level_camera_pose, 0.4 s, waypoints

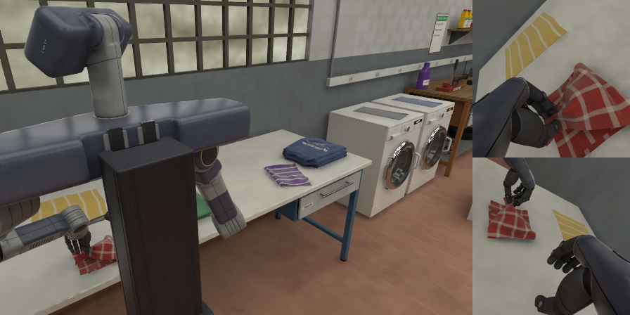R -311 678 1082, -17 98 -1, -98 -17 -6, 51, tips 15 14 124, 21 80 125, 4 80 125, -12 81 122, -27 82 109. L -526 753 912, -1 100 2, 51 2 -86, 1, tips 16 -42 123, 21 -57 125, 4 -58 125, -12 -53 121, -28 -54 109. Base. Camera 1611, 0 40 92, 100 0 0
R422670520483598499402483494051t500500500i500500500m500500500r500500500l500500500 L369688478499600502551502414001t500500500i500500500m500500500r500500500l500500500 B500500500

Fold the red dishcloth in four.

Rm500499500 L368690478499600502551502414000t501492497i499506497m500502499
